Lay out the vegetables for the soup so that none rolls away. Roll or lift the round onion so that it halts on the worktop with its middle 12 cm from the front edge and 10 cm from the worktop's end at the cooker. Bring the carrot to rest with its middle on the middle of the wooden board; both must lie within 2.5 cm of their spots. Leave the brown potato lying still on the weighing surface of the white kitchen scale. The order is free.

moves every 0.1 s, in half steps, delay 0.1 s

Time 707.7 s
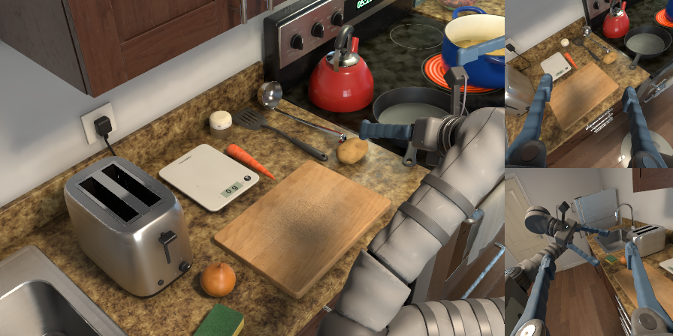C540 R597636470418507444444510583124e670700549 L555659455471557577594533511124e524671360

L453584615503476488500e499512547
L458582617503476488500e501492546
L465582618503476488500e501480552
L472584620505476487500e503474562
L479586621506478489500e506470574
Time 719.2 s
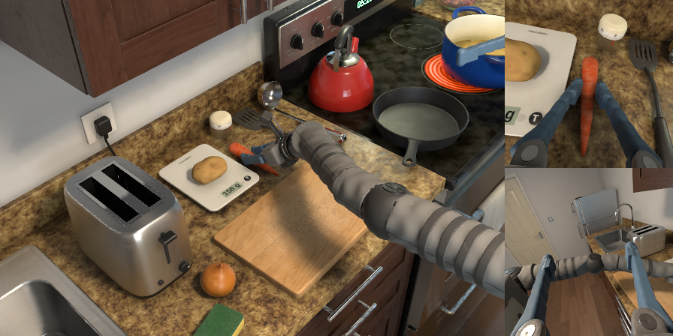C540 R597636470418507444444510582124e670700549 L486741546442559556569500572023e552683433

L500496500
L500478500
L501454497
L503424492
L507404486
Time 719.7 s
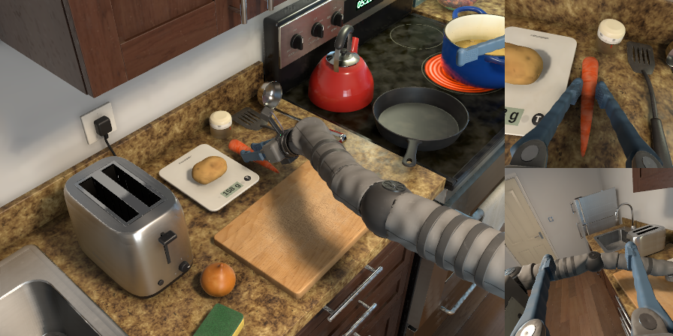C540 R597636470418507444444510582124e670700549 L487737546442559556569500572023e551681432

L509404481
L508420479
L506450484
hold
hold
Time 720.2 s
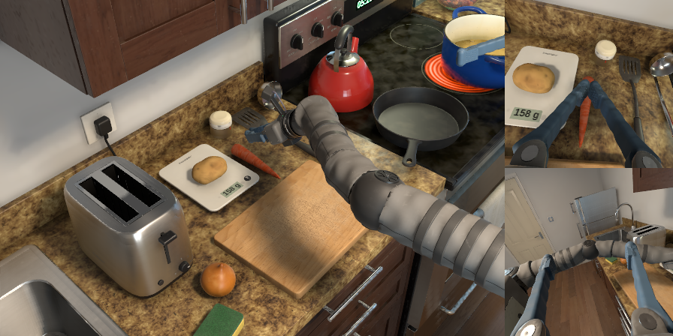C540 R597636470418507444444510582124e670700549 L488721542442559556569500572000e544669425

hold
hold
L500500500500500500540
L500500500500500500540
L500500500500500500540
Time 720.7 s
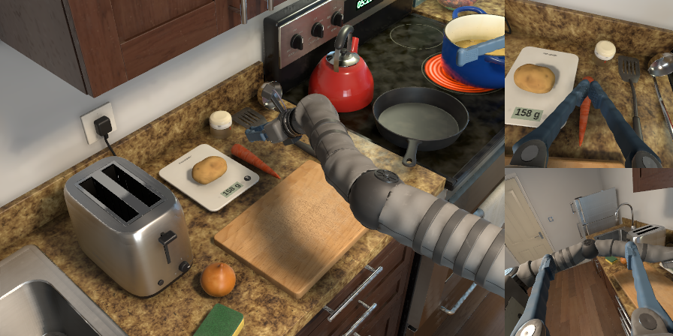C540 R597636470418507444444510582124e670700549 L488720542442559556569500572000e544668425

L500500500500500500540
L500500500500500500530
hold
L501510502499500498500
L501530506496498495500
